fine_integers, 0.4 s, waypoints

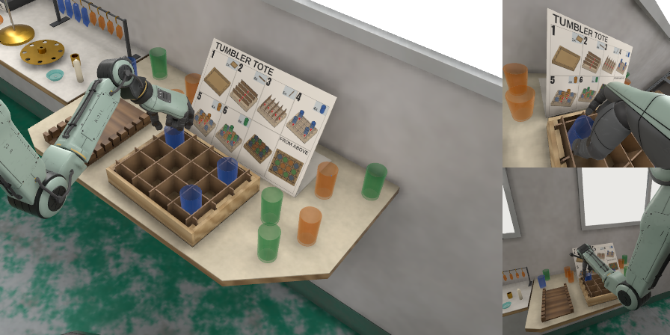R 619 77 122, 13 12 -98, 70 -71 0, 39, tips 20 17 148, 19 96 150, 8 54 77, -14 52 68. Base. Camera -168 -810 1160, 55 43 -72, 64 -77 3
61933,7705,12159,-28353,-11636,-2508,3883,1956,1683,14831,1944,9597,14994,824,5355,7670,-1421,5196,6803,0,0,0

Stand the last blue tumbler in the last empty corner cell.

70013,20670,13876,-25721,-16138,-2262,4619,1964,1140,14828,1945,10109,14991,824,5256,8871,-1361,4818,7944,-2,0,-5
